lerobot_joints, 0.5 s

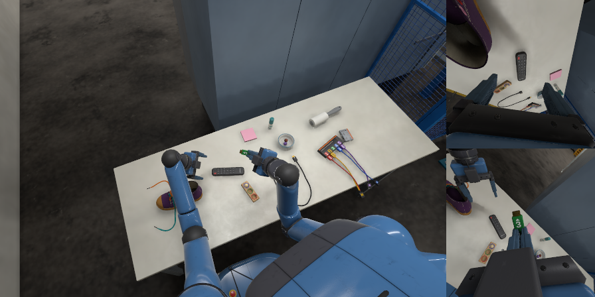R joints -14 20 144 0 -111 -46, 522 -105 360, 77 20 -60, 59 -56 58, 6. L joints -1 35 85 31 -111 -109, 627 91 181, 8 -48 -87, 81 -48 34, 94. Torso joints 712. Base. Camera 108 126 1250, 47 -13 -87, -34 -94 -4
{"right_j1.pos": -14.5, "right_j2.pos": 20.1, "right_j3.pos": 144.1, "right_j4.pos": -0.1, "right_j5.pos": -111.4, "right_j6.pos": -46.5, "right_grip.pos": 6, "left_j1.pos": -1.5, "left_j2.pos": 34.7, "left_j3.pos": 84.9, "left_j4.pos": 30.9, "left_j5.pos": -110.5, "left_j6.pos": -109.3, "left_grip.pos": 100, "t1.pos": 712.5, "forward.pos": 0.0, "left.pos": 0.0, "turn_left.pos": 0.0}

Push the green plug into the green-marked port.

{"right_j1.pos": -14.2, "right_j2.pos": 20.1, "right_j3.pos": 144.4, "right_j4.pos": 0.1, "right_j5.pos": -111.6, "right_j6.pos": -46.5, "right_grip.pos": 0, "left_j1.pos": -1.6, "left_j2.pos": 34.6, "left_j3.pos": 85.3, "left_j4.pos": 30.9, "left_j5.pos": -110.6, "left_j6.pos": -109.1, "left_grip.pos": 100, "t1.pos": 712.5, "forward.pos": 32.6, "left.pos": -42.0, "turn_left.pos": -8.1}
